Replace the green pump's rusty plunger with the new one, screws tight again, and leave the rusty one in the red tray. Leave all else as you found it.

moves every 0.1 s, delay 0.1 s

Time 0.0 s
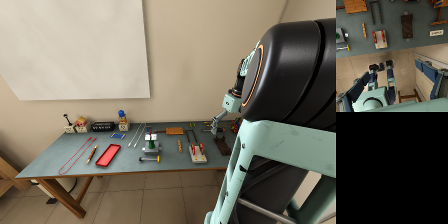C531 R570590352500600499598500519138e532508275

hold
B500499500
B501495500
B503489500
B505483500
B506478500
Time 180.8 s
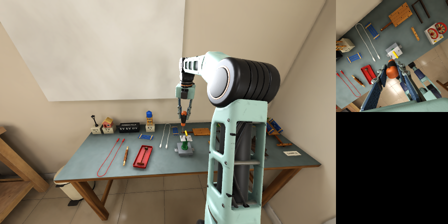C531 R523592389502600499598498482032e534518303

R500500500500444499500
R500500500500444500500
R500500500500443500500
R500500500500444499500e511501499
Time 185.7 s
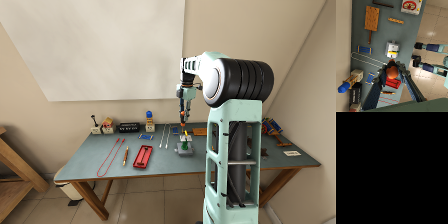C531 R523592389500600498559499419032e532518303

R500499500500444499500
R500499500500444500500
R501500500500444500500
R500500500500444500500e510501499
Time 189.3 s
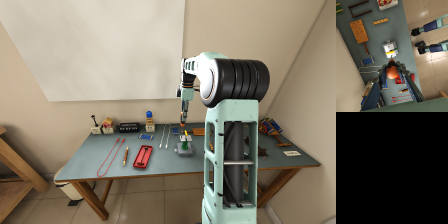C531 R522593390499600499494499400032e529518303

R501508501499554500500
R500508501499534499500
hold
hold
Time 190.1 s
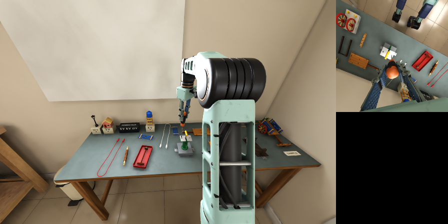C531 R522593389498600500430499429032e527517302

R500498500500456499500
R500499500500447499500
R500500500500444500500
R500500500500444500500
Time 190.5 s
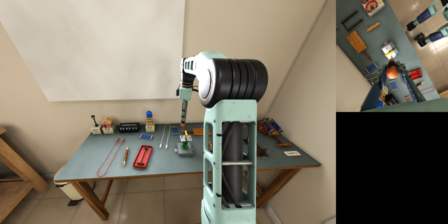C531 R523593389500600499488499401032e528518302

R500500500500444500500
R500500500500444499500
R500500500500443499500e509501501
R500500500500444500500
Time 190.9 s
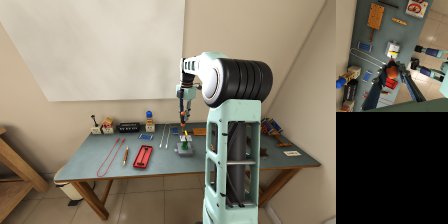C531 R523593389501600499567498426032e531518303

R501500500500444500500
R500499500500444500500
R500499500500444499500
R500500500500444499500
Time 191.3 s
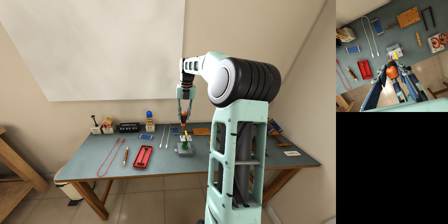C531 R523592390501600499600499502032e534518303

R500501500500444499500
R500500500500444500500
R500500500500444500500
R500500500500444500500e512502500
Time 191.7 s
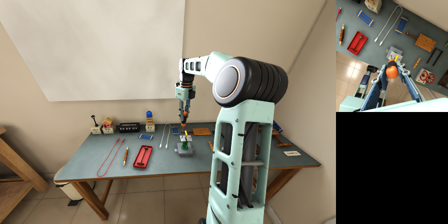C531 R523593389502600500564499577032e537518303

R499500500500443499500
R500500500500444499500
R500500500500444500500
R500500500500445500500
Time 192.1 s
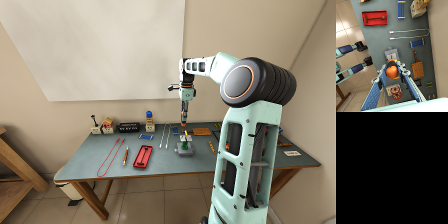C531 R523593389501600501483499599032e542519303

R500501500500448500500
R500504499500467500500
R500508500
R500506500
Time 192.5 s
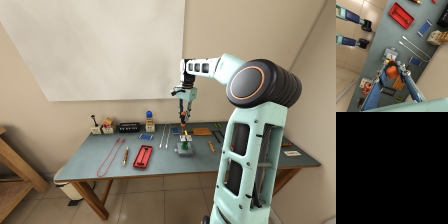C531 R523594389499600501430498571032e546520304

R500505500500500499500
hold
hold
R501505501500524500500
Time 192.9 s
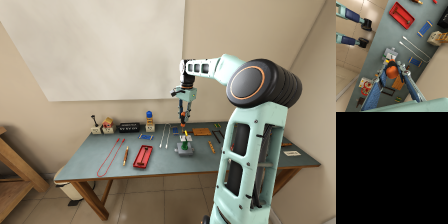C531 R522594389500600502430498571032e546520304

R501505501500548500500
R500505501500556500500
R501505501500558500500e492499501
R501505501500557500500
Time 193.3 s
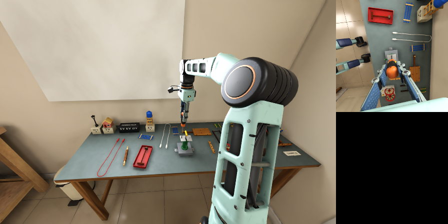C531 R522594390501600502488498599032e542519303

R501505501500558500500
R501505501500558500500
R501505501500557500500
R501505501500557500500
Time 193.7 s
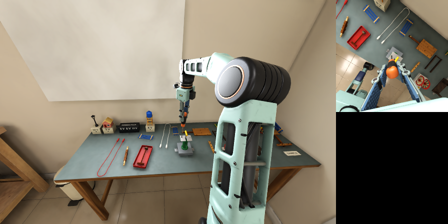C531 R523594390501600501567499574032e539519303

R500505500500558500500
R500505500500558500500
R501505501499557500500
R501505501499557500500
